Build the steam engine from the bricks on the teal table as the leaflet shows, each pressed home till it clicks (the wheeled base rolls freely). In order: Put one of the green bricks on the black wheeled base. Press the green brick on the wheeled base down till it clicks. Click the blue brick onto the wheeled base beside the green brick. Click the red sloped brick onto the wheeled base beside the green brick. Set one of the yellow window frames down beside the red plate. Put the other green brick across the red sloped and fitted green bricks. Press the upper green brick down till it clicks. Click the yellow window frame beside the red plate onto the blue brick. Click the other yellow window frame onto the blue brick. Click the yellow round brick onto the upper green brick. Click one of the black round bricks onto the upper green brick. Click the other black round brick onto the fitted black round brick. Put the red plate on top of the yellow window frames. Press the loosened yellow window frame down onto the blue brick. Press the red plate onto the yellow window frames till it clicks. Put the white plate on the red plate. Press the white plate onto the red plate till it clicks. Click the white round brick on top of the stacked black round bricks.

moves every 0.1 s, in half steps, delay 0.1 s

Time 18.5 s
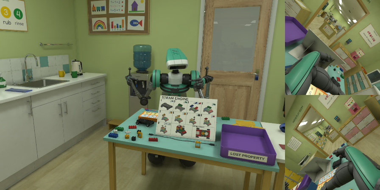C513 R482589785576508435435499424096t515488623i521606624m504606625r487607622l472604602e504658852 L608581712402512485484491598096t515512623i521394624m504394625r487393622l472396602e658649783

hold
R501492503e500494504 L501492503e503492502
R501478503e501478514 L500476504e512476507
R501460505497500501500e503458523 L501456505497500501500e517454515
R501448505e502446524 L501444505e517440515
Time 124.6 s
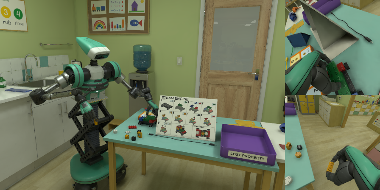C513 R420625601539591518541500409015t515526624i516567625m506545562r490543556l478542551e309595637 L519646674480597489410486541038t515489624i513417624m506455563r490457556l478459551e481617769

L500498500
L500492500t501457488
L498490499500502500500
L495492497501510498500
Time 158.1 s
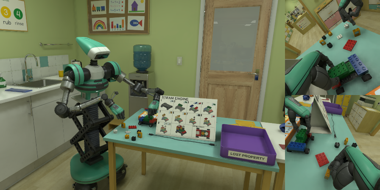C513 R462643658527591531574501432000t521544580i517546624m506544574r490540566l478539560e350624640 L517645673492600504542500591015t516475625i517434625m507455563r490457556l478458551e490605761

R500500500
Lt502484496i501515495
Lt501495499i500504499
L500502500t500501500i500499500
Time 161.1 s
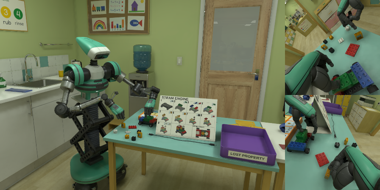C513 R462643658527591531574501432000t521544580i517546624m506544574r490540566l478539560e350623641 L511641667500600500544500590027t515483625i515424625m507457574r490460566l479461560e489606762

L500522500t500499500
L499526502
L499528502
L499532502
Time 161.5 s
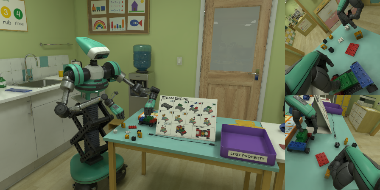C513 R462643658527591531574501432000t521544580i517546624m506544574r490540566l478539560e350623641 L511642667501600500544499590029t515484624i515424625m507457574r490460566l479461560e489606761

L499536502t500497500
L501538503
L503502499499500502500
L502502501
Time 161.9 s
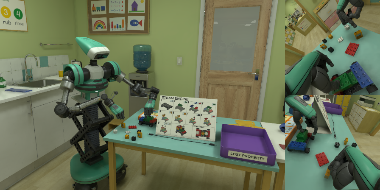C513 R461643658527591531574501432000t521544580i517546624m506544574r490540566l478539560e350623641 L511642667501600501544499590028t514483624i515424625m507457574r490460566l479461560e489606761

Lt501499501
R500498500
Lt501501500
L500504500499500502500t501501500
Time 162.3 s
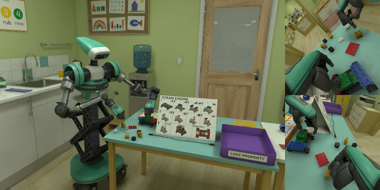C513 R462643658527591531574501432000t521544580i517546624m506544574r490540566l478539560e350624640 L512642667501600501544499590026t515481625i515424625m507457574r490460566l479461560e489607761

L500502500
L499494502499500502500
L499484502499500502500t500501500
L500474500t500501500
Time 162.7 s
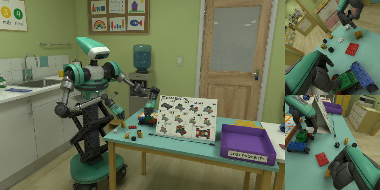C513 R462644658527591531574501432000t521544580i517546624m506544574r490540566l478539560e350624640 L512642667500600500544500590026t515482624i515424625m507457574r490460566l479461560e489606762

L498472499
L498482499
hold
hold
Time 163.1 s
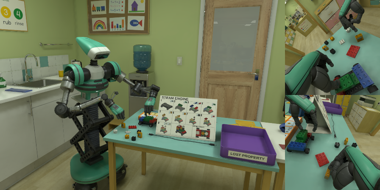C513 R462644658527591531574501432000t521544580i517546624m506544574r490540566l478539560e350624641 L511637667500600500544500590027t515482624i515424625m507457574r490460566l479461560e490605761

hold
Rt500501502i499504501
Rt500499517i498519504 L500500500
Rt497482538i497539504
Rt495453540i497550500
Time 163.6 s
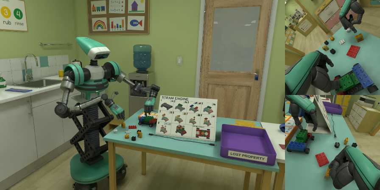C513 R462644658527591531574501432000t521544592i516556627m506544574r490540566l478539560e350624641 L511637667500600500544500590027t515482624i515424625m507457574r490460566l479461560e490605761

Rt496450524i500542496
Rt498463504l501500500
Rt499484497
Ri500503499
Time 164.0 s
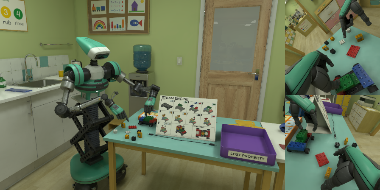C513 R462644658527591531574501432068t516492624i515604624m506544574r490540566l478539560e350624641 L511637667500600500544500590027t515482624i515424625m507457574r490460566l479461560e490605761

hold
R499502502501500498500t500509501i500494501 L500488500
R499504502500500496500t500511501i500489501 L500466500500498500500
R499504502500500496500t500512501i500488501 L501454505501490503500
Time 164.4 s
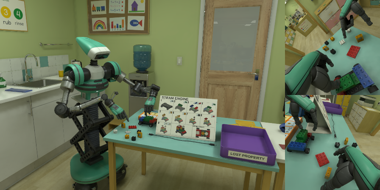C513 R462644658528591532574501432064t515494624i515601625m506544574r490540566l479539560e350624641 L512636667500600500544500590027t515482624i515424625m507457574r490460566l479461560e490605761

Rt500512500i500488500 L503460515502478508500
R499500502t500512500i500487500 L504472533505468512500
Rt500512500i500487500 L505480547505464512500
Rt500503500i500496500 L506484561505464512500
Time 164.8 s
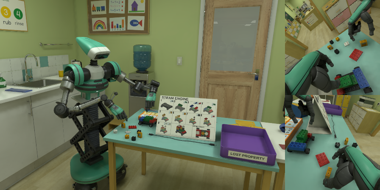C513 R462644658529590532574500433037t515511625i515582625m506544574r490540566l479539560e349624641 L512628673493600502524500597027t515482624i515424625m507457574r490460566l479461560e491604768

Rt500509499i500491499m500499498r500500498l500501498 L506488573502464513500
Rt500502500i500498500m500499500r500499500l500501500 L507492583502464513500
Rt500502500 L507494592502464513500
Rr500500501 L506496596500464512500
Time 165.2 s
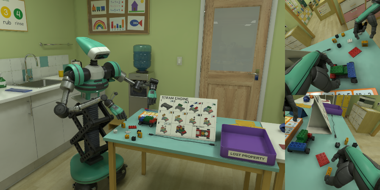C513 R462644658529590532574500433030t515515624i515577625m506543573r490540566l478539559e348624641 L513626687485599500501500600027t515482624i515424625m507457574r490460566l479461560e490604781

L509500600499464513500
L509500600499466513500
Rl500499500 L507500595497466512500
L505500591498468511500e445478582
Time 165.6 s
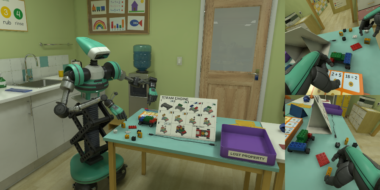C513 R462644658529590532574500433030t515515624i515578625m506543574r490540566l478540560e348624641 L515625708477597494475501597027t515482624i515424625m507457574r490460566l479461560e483597804

L505502591497468512500e429520558
L507504595497466512500e417546544
L508504597497464512500
L509504596496464511500
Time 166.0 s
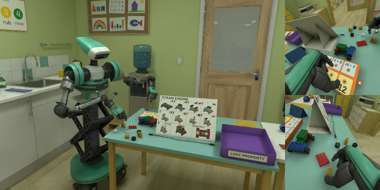C513 R462644658529590532574500433030t515515624i515578625m506543574r490540566l478539560e348624641 L516625726473595484453501588027t515482624i515424625m507457574r490460566l479461560e469598818

L508502593496464511500
L506502589494464510500
L504500581495466509500
L503500567496472507500
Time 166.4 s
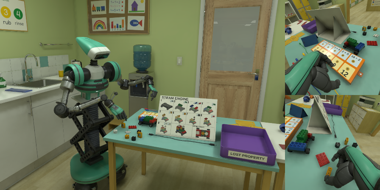C513 R462644658529590532574500433030t515515624i515578625m506543574r490540566l478539560e348624641 L517625745472592472431501573027t515482624i515424625m507457574r490460566l479461560e452607822

L502502536
L500504512500496504500
L500502500501500503500
hold
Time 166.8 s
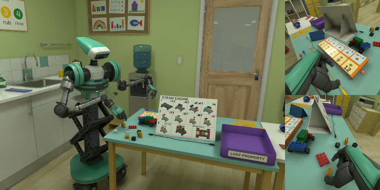C513 R462644658529590532574500433030t515515624i515578625m506543574r490540566l478539560e348624641 L518625751472590468425499566027t515482624i515424625m507457574r490460566l479461560e445609823

R498506499 L500500500
R498520499501498498500
R498534499
R498540499
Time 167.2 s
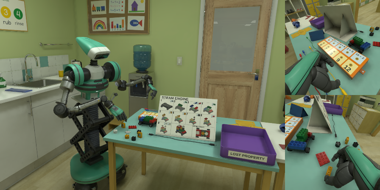C513 R462647658529590532574500433030t515515624i515578625m506543574r490540566l478539560e348624641 L518625751472591468425499566027t515482624i515424625m507457574r490460566l479461560e445609823

R498536499
R500528500
R500518500
R500510500
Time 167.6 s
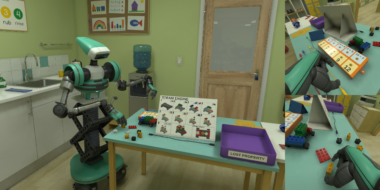C513 R462654658529590533574500433030t515515624i515578625m506543574r490540566l478539560e346625643 L518625751472591469425499566027t515482624i515424625m507457574r490460566l479461560e445609823

R500502500
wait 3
Rt500502500i500499500
Rt500507500i500493500
Rt500512500i500488500
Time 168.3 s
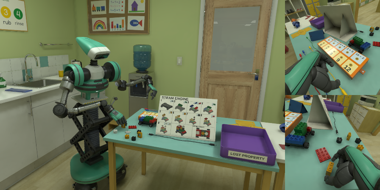C513 R462655658529590532574500433030t515516624i515578625m506543574r490540566l478539560e345625643 L518625751472591468425499566027t515482624i515424625m507457574r490460566l479461560e445609823

Rt500511500i500489500
Rt500501500i500499500
Rt500506498i501493498m500501499r500500499l501501499
Rt501514496i502485496m500500497r500500497l501500497
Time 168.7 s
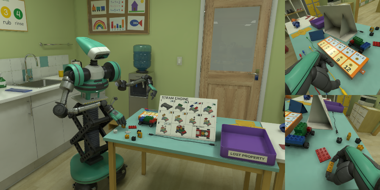C513 R462655658529590532574500433017t515524625i515569626m506543574r490540566l478539560e345625643 L518625751472591468425499566027t515482624i515424625m507457574r490460566l479461560e445609823

Rt501519494i502481494l501500497
Rt501518495m500500497r500500497l501500497
Rt501519495i502481494m500500497r500500497l501501497
Rt502518495m500500497r500500497
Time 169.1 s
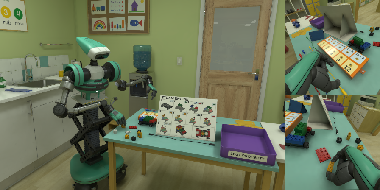C513 R462655658529590532574500433014t515526624i515567625m506543570r490540563l479539556e345625643 L518625751472591468425499566027t515482624i515424625m507457574r490460566l479461560e445609823

Rm500500497r500500497l500500498
Rm500500497r500501497l500500498
R500498500
R500480500m500500497r500501498l500501498
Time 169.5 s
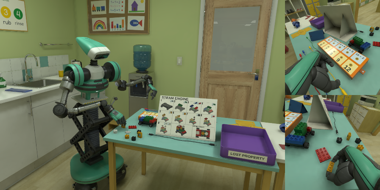C513 R462655658529590532574500433014t515526624i515567625m506543566r490540559l479540553e345625643 L518625751472591468425499566027t515482624i515424625m507457574r490460566l479461560e445609823

R503458502500498500500
R524438510500492500500
R551428523502486501500m500501499r499501499l500501499
R573432533502482501500
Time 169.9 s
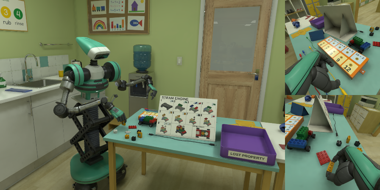C513 R463647659529590533576500435014t515526624i515567625m506543564r490541557l479541552e349624642 L517625751472591468425499566027t515482624i515424625m507457574r490460566l479461560e445609823

R585442540499482502500
R592452544499484502500t501519495m500501500r500501499e613486505
R594460545500486500500e609480512
R590478543500484500500
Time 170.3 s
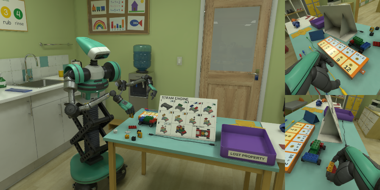C513 R480635667523590536583501444015t515526624i515567625m506545563r490542556l478542551e371623642 L518625751472591469425499566027t515482624i515424625m507457574r490460566l479461560e445609823

R584496542500482500500
R560514528501486498500
R530530513501492498500
R508528502501496498500
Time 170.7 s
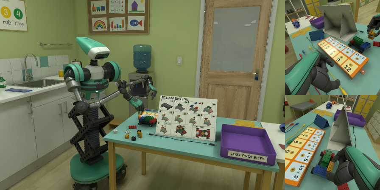C513 R497633675518590538589501454015t515526624i515567625m506545563r490542556l478542551e388619646 L518625751472591469425499566027t515482624i515424625m507457574r490460566l479461560e445609823

hold
hold
hold
R496506500501500498500
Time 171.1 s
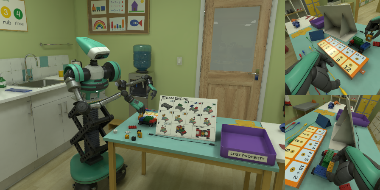C513 R498637675518590539590501456015t515526624i515567625m506545563r490542556l478542551e388620647 L518625751472591469425499566027t515482624i515424625m507457574r490460566l479461560e445609823

R492512498500500496500
R492518498
R497518501
R500512500
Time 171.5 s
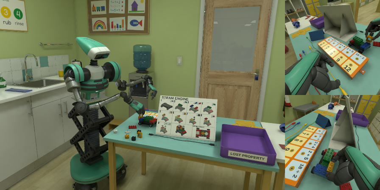C513 R497639675520590539590499456015t515526624i515567625m506545563r490542556l478542551e385621647 L518625751472591468425499566027t515482624i515424625m507457574r490460566l479461560e445609823

hold
hold
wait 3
R501500503
hold
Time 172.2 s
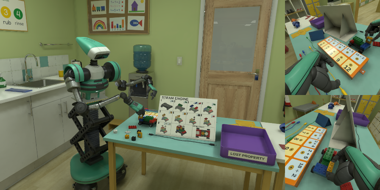C513 R497641675520590539590499456015t515526624i515567625m506545563r490542556l478542551e385621647 L518625751472591468425499566027t515482624i515424625m507457574r490460566l479461560e445609823

hold
R500502500
R500506500
R498508499
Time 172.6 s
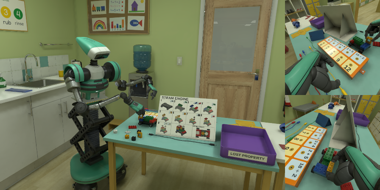C513 R497641675520590539590499456015t515526624i515567625m506545563r490542556l478542551e385621647 L518625751472591468425499566027t515482624i515424625m507457574r490460566l479461560e445609823

R498510499
R498512499
R498514499500500500500
R498512499
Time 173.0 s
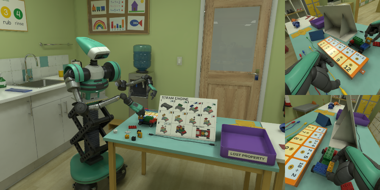C513 R497642675520590539590499456015t515526624i515567625m506545563r490542556l478542551e385622647 L517625751472591468425499566027t515482624i515424625m507457574r490460566l479461560e445609823

R498516499
R500500500
hold
hold
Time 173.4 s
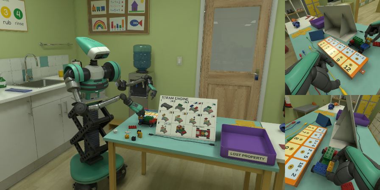C513 R497642675520590540590499456015t515526624i515567625m506545563r490542556l478542551e384622647 L517625751472591468425499566027t515482624i515424625m507457574r490460566l479461560e445609823

hold
hold
hold
hold
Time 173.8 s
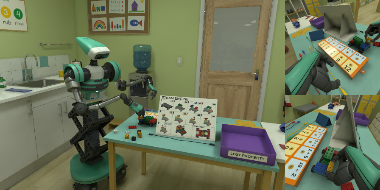C513 R497642675520590539590499456015t515526624i515567625m506545563r490542556l478542551e384622647 L518625751472591468425499566027t515482624i515424625m507457574r490460566l479461560e445609823

hold
hold
R500500500t500514496i503486496 L497502477t500502500i500498500
Rt500505499i501495499 L493506452
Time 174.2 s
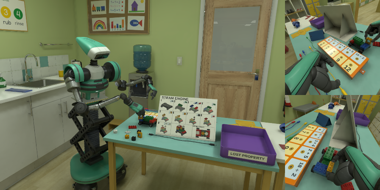C513 R497642675520590539590499456015t515526624i515567625m506545563r490542556l478542551e384622647 L518625751472591468425499566027t515482624i515424625m507457574r490460566l479461560e445609823

R500498500t500499500i500501500 L488508426
R500496500t500499500 L486508409500498500500
Rt500498500i500501500 L483508398
R500492500t500498500i500502500 L484510393497498501500
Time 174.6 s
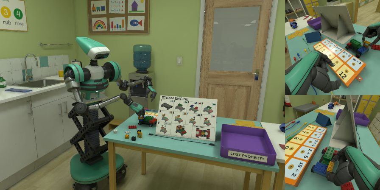C513 R497642675520590539590499456018t515524624i515569625m506545563r490542556l478542551e384622647 L516627738471591469425499566030t515484624i515422625m507457574r490460566l479461560e451609821

R498474499500502500500t500494500i500506500m500499502r500499501l500499501 L484510393
R494456494500506500500m500499505r500497503e506486482 L485508394498498499500
R471448474500516500500m500498507r500499506l501498505e487488471 L484506393498498499500
R446450450499526502500m500499507r500499505l501499504 L484506393
